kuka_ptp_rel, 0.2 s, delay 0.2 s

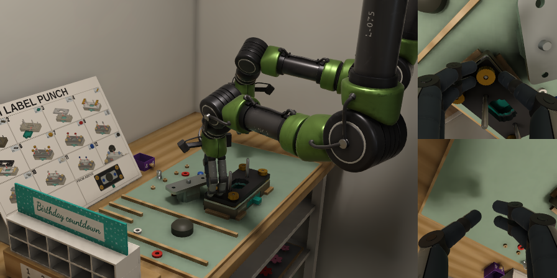R joints -6 2 94 -33 -74 -121, 524 -231 112, 0 1 -100, -65 76 0, 15, tips 0 -17 145, 12 15 146, -12 16 146. L joints -18 -7 97 20 -55 147, 444 66 68, -1 0 -100, 71 -70 0, 28, tips 0 23 145, 12 -22 147, -12 -22 147. Torso joints 786. Base. Camera -111 1019 630, 48 -80 -37, -85 -52 2

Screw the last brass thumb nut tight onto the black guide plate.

R: PTP_REL {A1 0.00, A2 -0.05, A3 0.07, A4 0.00, A5 -0.01, A6 0.00}
R: GRIP(15.6)
L: PTP_REL {A1 -0.02, A2 -0.04, A3 0.06, A4 -0.04, A5 0.00, A6 0.05}
L: GRIP(28.0)
